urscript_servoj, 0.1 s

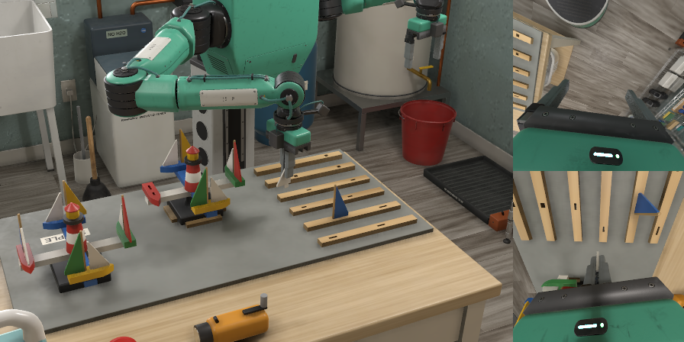R joints 84 58 -82 107 87 -93 142, 562 -309 966, 1 0 -100, 100 -4 1, 3. L joints 105 58 -87 121 -75 100 -116, 471 262 1094, 0 1 -100, 0 100 1, 110. Torso joints 614. Base. Camera 1748 -1349 1833, -68 55 -48, 62 78 1
servoj([1.4696, 1.0039, -1.4346, 1.8701, 1.5269, -1.6264, 2.4699]) # right
rq_move(248) # right
servoj([1.8400, 1.0142, -1.5138, 2.1046, -1.3029, 1.7464, -2.0240]) # left
rq_move(0) # left
set_torso([0.614])
set_base([0.000, 0.000, 0.0000])

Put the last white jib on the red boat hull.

servoj([1.4928, 1.1223, -1.4008, 1.9201, 1.5688, -1.6675, 2.1943]) # right
rq_move(255) # right
set_base([0.000, 0.000, 0.0004])
